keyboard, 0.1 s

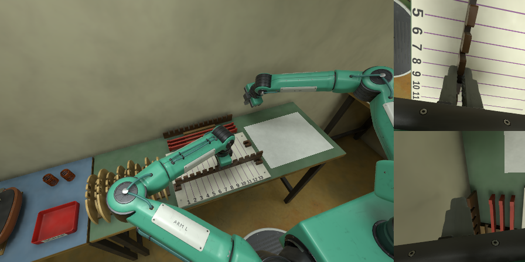R 236 675 774, -14 88 45, 27 47 -84, 0. L 66 747 427, 0 100 1, -30 -1 95, 8. Base. Camera 1646, -4 76 65, 100 5 0

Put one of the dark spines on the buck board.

L> f3 x1
